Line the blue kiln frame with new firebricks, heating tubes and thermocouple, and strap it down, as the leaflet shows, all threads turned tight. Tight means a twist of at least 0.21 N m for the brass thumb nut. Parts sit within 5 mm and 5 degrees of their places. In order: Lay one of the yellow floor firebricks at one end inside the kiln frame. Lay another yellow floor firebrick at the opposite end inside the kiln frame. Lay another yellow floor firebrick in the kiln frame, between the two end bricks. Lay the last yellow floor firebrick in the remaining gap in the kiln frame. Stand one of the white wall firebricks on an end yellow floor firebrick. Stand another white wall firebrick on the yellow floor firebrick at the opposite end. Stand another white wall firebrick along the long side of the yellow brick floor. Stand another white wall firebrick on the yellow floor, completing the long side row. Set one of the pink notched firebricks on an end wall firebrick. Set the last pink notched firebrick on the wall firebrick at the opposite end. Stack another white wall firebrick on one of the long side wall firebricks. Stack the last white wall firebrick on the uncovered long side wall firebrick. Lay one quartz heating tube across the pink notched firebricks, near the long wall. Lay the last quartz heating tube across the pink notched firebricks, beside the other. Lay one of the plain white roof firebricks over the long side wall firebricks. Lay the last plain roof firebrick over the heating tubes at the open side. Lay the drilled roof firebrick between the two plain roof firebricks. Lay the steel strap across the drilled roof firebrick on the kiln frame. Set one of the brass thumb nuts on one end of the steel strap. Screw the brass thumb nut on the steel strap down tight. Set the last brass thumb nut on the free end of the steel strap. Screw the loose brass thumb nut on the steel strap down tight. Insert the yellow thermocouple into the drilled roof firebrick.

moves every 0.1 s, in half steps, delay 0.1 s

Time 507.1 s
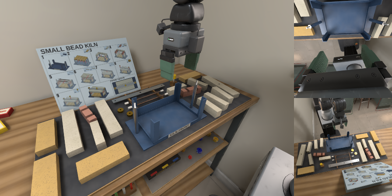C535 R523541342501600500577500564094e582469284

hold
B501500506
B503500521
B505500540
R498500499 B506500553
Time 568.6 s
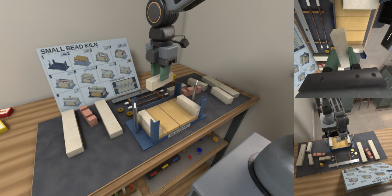C535 R507558360501600500560499420029e561473308

R475582492499516502500
R492558498
R498530499
hold
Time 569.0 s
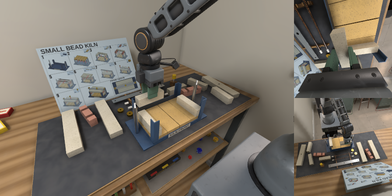C535 R502573359501600500552499415029e555477312

hold
hold
R495506501
R489512503
R489516503
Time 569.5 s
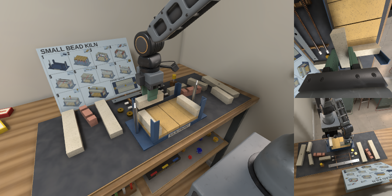C535 R502574359501600500552499415029e554477313

R495516501501500503500
R500522500
R502528501
R498530499
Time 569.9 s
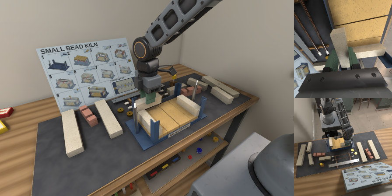C535 R501579359500600500552500415029e552479314

R497528498
R498522499
R500514500
R500506500
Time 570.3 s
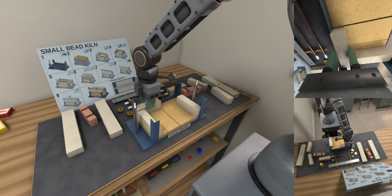C535 R500584359500600500552500415029e550481316

hold
hold
R500502500500500500510
hold
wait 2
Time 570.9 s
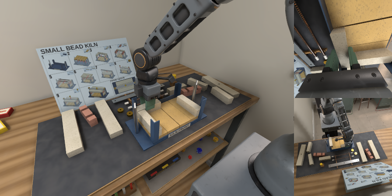C535 R500585359500600500552500415032e549481316

hold
hold
R500486500
R501464503
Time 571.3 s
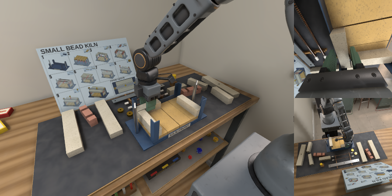C535 R500584359500600500552500415039e550480316

R510442515500500500503
R527426537
R547428562500502500500
R563450583
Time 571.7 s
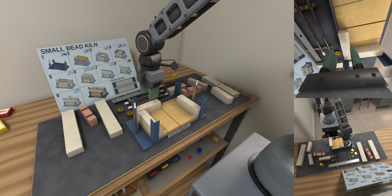C535 R506570366500600500551500414039e557477314

R569474596498502499500
R571494600499502497500
R574512599501502498500
R573528596
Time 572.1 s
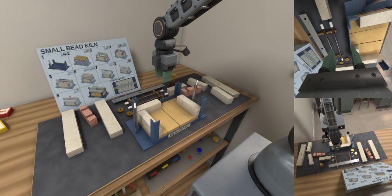C535 R521567387500600499550499413042e561479323

R566548590
R555566576501502498500
R540570554
R521560528
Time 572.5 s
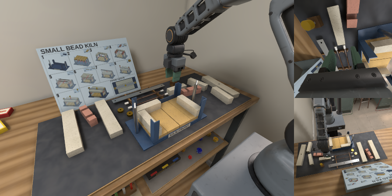C535 R534579404501600499549499413042e562488336

R508542510
R501518503502500501500
R500504500
hold
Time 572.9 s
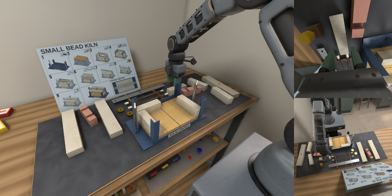C535 R535585405500600499549499413042e561490338

hold
R500514500
R500526500500502500500
R498532499
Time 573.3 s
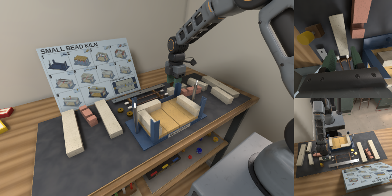C535 R535587405500600500549499413042e561491339

R498532499
R501524498
R502514501502500501473
hold
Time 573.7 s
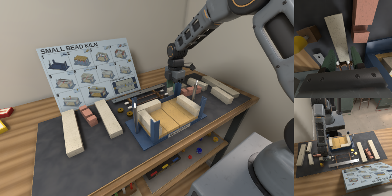C535 R535593405500600500549500413042e560493341

hold
hold
hold
hold
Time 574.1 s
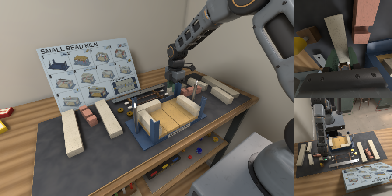C535 R535593405500600500549500413030e560493341

R500496500
R500476500
R499450497
R494418487
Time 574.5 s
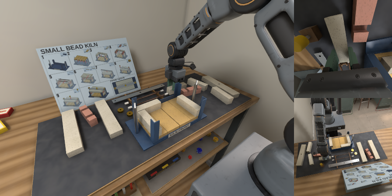C535 R535587405500600500549500413029e561491339

R487396474
R479392453498498499500
R470402432
R463418413498498499500
